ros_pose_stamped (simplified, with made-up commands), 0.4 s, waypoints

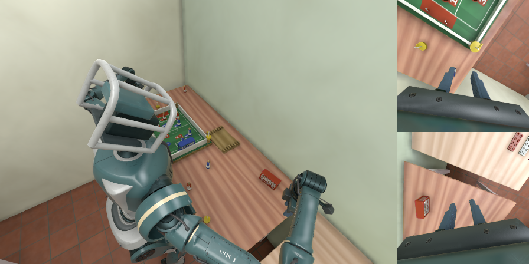R 461 -388 209, 1 0 -100, -84 -54 -1, 32. L 218 681 157, 0 0 -100, -96 -29 0, 39. Base. Camera 8 -433 925, 38 58 -72, 84 -54 1
right_pose: {position: {x: 0.4609, y: -0.3884, z: 0.2086}, orientation: {x: -0.878, y: 0.478, z: -0.002, w: 0.003}}
right_gripper: {position: 0.0321}
left_pose: {position: {x: 0.2176, y: 0.6810, z: 0.1572}, orientation: {x: 0.804, y: -0.595, z: 0.002, w: 0.002}}
left_gripper: {position: 0.0388}
base: {forward: 0.0000, left: 0.0000, turn_left: 0.000}

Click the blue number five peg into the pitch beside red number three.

right_pose: {position: {x: 0.4607, y: -0.3876, z: 0.2083}, orientation: {x: -0.877, y: 0.481, z: -0.004, w: 0.003}}
right_gripper: {position: 0.0328}
left_pose: {position: {x: 0.2232, y: 0.7240, z: 0.1426}, orientation: {x: 0.887, y: -0.462, z: 0.001, w: 0.001}}
base: {forward: 0.0000, left: 0.0001, turn_left: 0.000}
